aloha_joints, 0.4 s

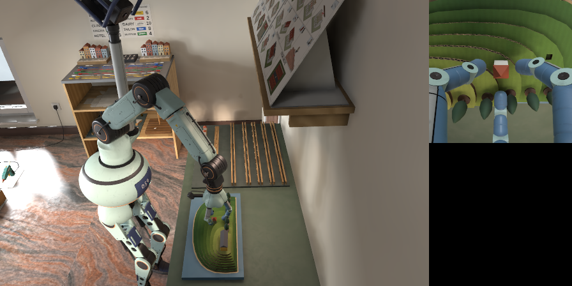R joints 18 41 94 -1 43 -93, 505 -175 920, -4 -2 -100, 25 97 -3, 44, tips 0 -28 147, 25 14 146, -29 17 146. Torso joints 320. Base. Camera 821 -1022 1909, -27 77 -57, 95 29 -6
[0.315, 0.715, 1.636, -0.015, 0.752, -1.626, 0.31, 0.000, -0.028, 0.147, 0.025, 0.014, 0.146, -0.029, 0.017, 0.146, 0.320, 0.000, 0.000, 0.000]

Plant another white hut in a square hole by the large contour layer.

[0.260, 0.604, 1.728, -0.018, 0.773, -1.568, 0.30, 0.000, -0.029, 0.147, 0.026, 0.015, 0.146, -0.026, 0.015, 0.146, 0.320, 0.000, 0.000, 0.000]
